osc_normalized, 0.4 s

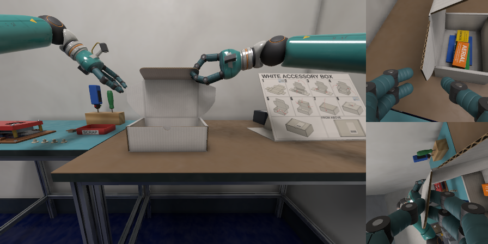R 644 -42 1045, 34 92 -18, -21 -11 -97, 0, tips 0 -9 145, 12 8 147, -12 4 145. L 671 241 996, 26 -66 -70, -97 -19 -17, 36, tips 0 27 146, 12 -26 146, -12 -26 146. Base. Head 0 12. Camera 189 0 967, 98 0 -21, 0 -100 0

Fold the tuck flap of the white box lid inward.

[-0.003, -0.001, -0.133, -0.144, -0.705, 0.028, 1.00, 0.000, 0.000, 0.000, 0.000, 0.000, 0.000, 0.000, 0.000, 0.000, 0.000, 0.000, 0.000, 0.000, 0.000, 0.000, 0.42, 0.000, 0.000, 0.000, 0.000, 0.000, 0.000, 0.000, 0.000, 0.000, 0.000, 0.000, 0.000, 0.000, 0.000]
